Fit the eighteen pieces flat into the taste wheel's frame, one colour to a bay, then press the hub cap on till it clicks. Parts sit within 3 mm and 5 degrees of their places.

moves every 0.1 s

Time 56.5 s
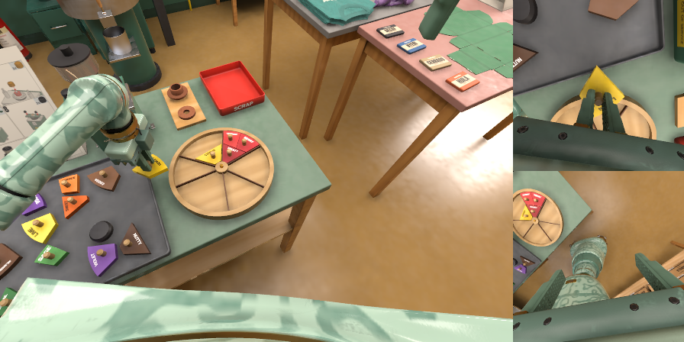C558 R553531305500600500600500493110e613498270 L432630337500600499500501600013e390585275

L557498551500452500500e557503551
L556498550501452500500e559498545
L552498547501454500500e559493538
L545501540501461499500
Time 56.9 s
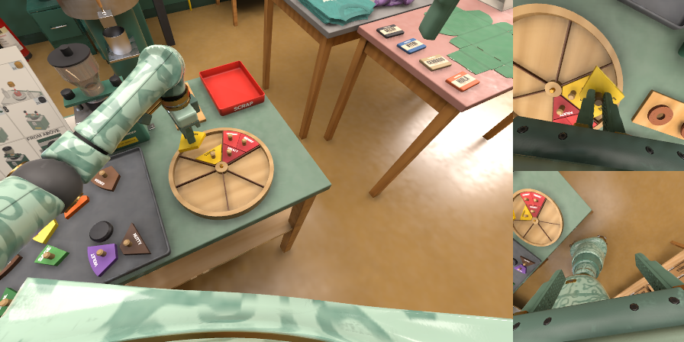C558 R553531305500600500600500493110e613498270 L454629357500600499438501578013e416584295

L537505532501469499500
L525512522501478499500
L514517512501487500500
L506518505502494500500
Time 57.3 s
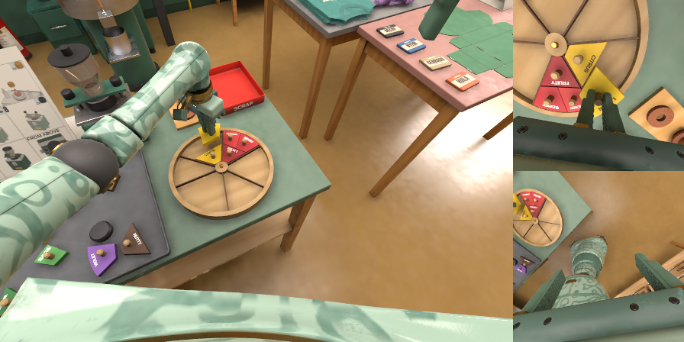C558 R553531305500600500600500493110e613498270 L464635366500600499418500558013e431580302

L502515501
L499511499
L499506500
hold
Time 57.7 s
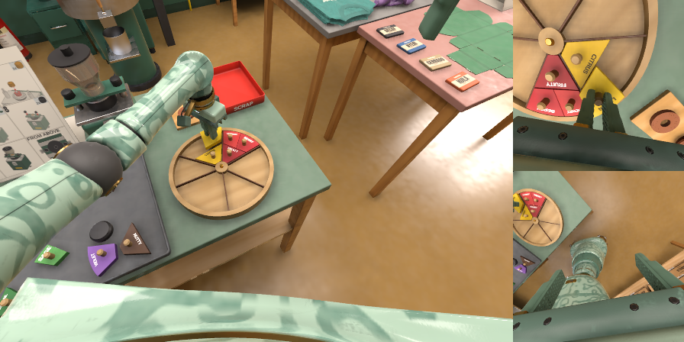C558 R553531305500600500600500493110e613498270 L464639366500600501418500557013e432581301

L500500499
hold
hold
hold
L500500500499499500500
